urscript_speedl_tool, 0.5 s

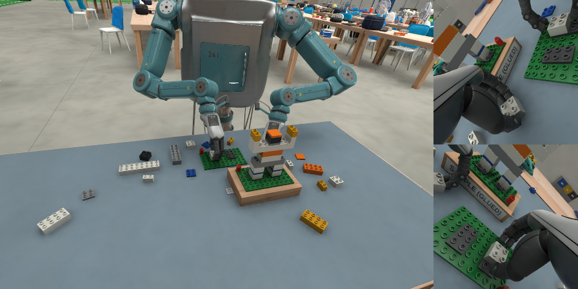R 20 484 646, -1 100 -1, 27 0 -96, 40, tips 15 19 125, 24 74 126, 6 75 125. L 204 504 654, 0 100 0, 33 0 95, 29, tips 15 -24 125, 24 -68 126, 6 -68 125. Base. Camera 524, 3 57 82, 100 -6 0

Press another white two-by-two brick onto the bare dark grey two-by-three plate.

speedl(in_tool([0.000, 0.000, -0.061, 0.00, 0.00, 0.00]), a=5) # right
rq_move(148) # right
set_thumb([0.000, 0.004, 0.000]) # right
set_index([0.000, 0.000, 0.000]) # right
set_middle([0.000, -0.002, 0.000]) # right
speedl(in_tool([0.000, 0.000, 0.000, 0.00, 0.00, 0.00]), a=5) # left
rq_move(225) # left
set_thumb([0.006, -0.056, -0.022]) # left
set_index([-0.003, 0.023, -0.010]) # left
set_middle([0.000, 0.020, -0.010]) # left
set_base([0.000, 0.000, 0.000])
